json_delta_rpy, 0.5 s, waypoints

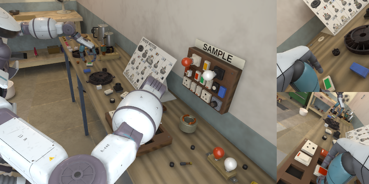R 648 -229 60, -1 1 -100, 3 100 1, 11, tips 21 37 153, 23 81 154, 9 55 79. L 627 518 62, 0 0 -100, -94 34 0, 34, tips 21 -20 153, 21 -96 155, 9 -54 93. Camera 314 -902 686, 39 74 -54, 90 -44 4

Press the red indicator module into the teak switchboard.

{"right": {"position": {"x": 0.2, "y": 0.1, "z": -0.2}, "grip": 0.13, "thumb": {"thumb_x": -0.1, "thumb_y": -2.8, "thumb_z": 0.1}, "index": {"index_x": 0.2, "index_y": 3.6, "index_z": 0.1}, "middle": {"middle_x": 0.0, "middle_y": 0.0, "middle_z": -0.1}}, "left": {"position": {"x": 0.1, "y": 0.0, "z": -0.1}, "thumb": {"thumb_x": 0.2, "thumb_y": 0.1, "thumb_z": 0.1}, "index": {"index_x": 0.0, "index_y": -0.2, "index_z": 0.0}, "middle": {"middle_x": 0.0, "middle_y": 0.0, "middle_z": -0.6}}}
